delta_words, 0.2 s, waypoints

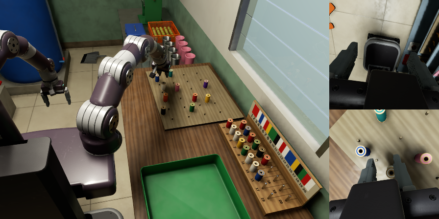R 29 751 1101, 16 88 46, 94 0 -33, 34. L -513 807 887, 0 100 0, 98 0 21, 94. Base. Camera 862, 3 68 73, 100 -5 0

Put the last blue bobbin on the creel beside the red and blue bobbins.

R left 24 down 11 away 38 tipaway 1 ccw 3 L right 0 B500500500
